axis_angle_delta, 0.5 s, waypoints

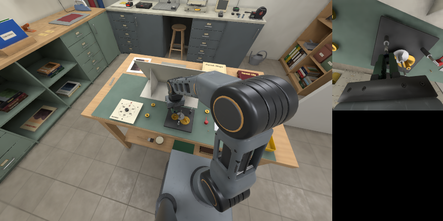R 389 233 88, 0 0 -100, 48 -88 0, 11. Camera 9 184 630, 55 14 -83, 25 -97 0

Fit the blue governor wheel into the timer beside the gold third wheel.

position: -0.1 0.0 -1.3; rotation: 0.37 -0.91 -0.18 0.2; gripper: 0.0
